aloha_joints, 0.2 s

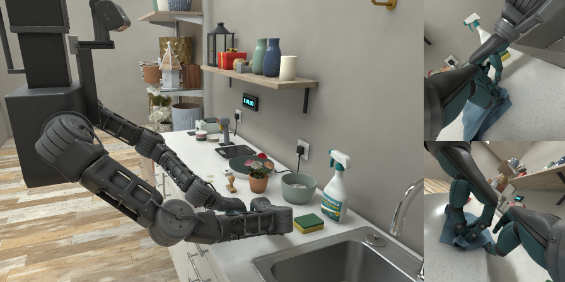R joints 45 29 -41 49 116 -71 -94, 623 -180 937, 9 49 -87, 14 85 50, 18, tips 16 24 124, 15 70 125, 6 43 75, -10 40 67. L joints 58 -12 -92 62 5 -74 91, 558 -191 926, 28 0 -96, -96 -1 -28, 0, tips 15 -45 122, 21 -54 125, 4 -53 124, -13 -51 122. Torso joints 457. Base. Camera 134 -1006 1571, 34 88 -33, 93 -36 0
[1.004, -0.204, -1.611, 1.086, 0.087, -1.293, 1.595, 0.00, 0.015, -0.045, 0.122, 0.021, -0.054, 0.125, 0.004, -0.053, 0.124, -0.013, -0.051, 0.122, 0.777, 0.502, -0.715, 0.856, 2.026, -1.236, -1.637, 0.19, 0.016, 0.024, 0.124, 0.015, 0.070, 0.125, 0.006, 0.043, 0.075, -0.010, 0.040, 0.067, 0.457, 0.000, 0.000, 0.000]

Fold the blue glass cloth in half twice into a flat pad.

[1.002, -0.202, -1.613, 1.088, 0.086, -1.293, 1.597, 0.00, 0.016, -0.041, 0.123, 0.021, -0.052, 0.124, 0.004, -0.053, 0.125, -0.013, -0.049, 0.122, 0.773, 0.501, -0.714, 0.857, 2.027, -1.235, -1.639, 0.22, 0.015, 0.021, 0.125, 0.015, 0.071, 0.125, 0.006, 0.044, 0.075, -0.010, 0.040, 0.067, 0.457, 0.000, 0.000, 0.000]
